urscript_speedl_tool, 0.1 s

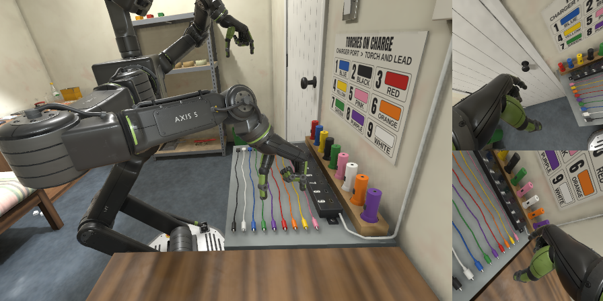R 94 315 412, -2 97 -26, 95 10 29, 57, tips 15 -2 124, 16 95 125, 6 44 75, -10 40 66, -22 39 60. L 50 53 980, -1 100 2, -98 0 -19, 57, tips 15 3 124, 16 -96 125, 6 -44 75, -10 -40 66, -21 -39 60. Base. Camera 1241, -5 44 90, 99 11 0

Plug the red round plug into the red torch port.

speedl(in_tool([0.032, -0.016, 0.028, 0.00, 0.00, 0.00]), a=5) # right
rq_move(121) # right
set_thumb([0.001, 0.045, -0.005]) # right
set_index([0.000, -0.025, 0.000]) # right
set_middle([0.000, 0.000, 0.000]) # right
set_ring([0.000, 0.000, 0.000]) # right
set_little([0.000, 0.000, 0.000]) # right
speedl(in_tool([0.082, -0.022, 0.159, 0.03, -0.39, 0.05]), a=5) # left
rq_move(149) # left
set_thumb([0.001, -0.041, -0.005]) # left
set_index([0.000, 0.050, -0.006]) # left
set_middle([0.000, 0.000, 0.000]) # left
set_ring([0.000, 0.000, 0.000]) # left
set_little([0.000, 0.000, 0.000]) # left
set_base([0.000, 0.000, 0.00])
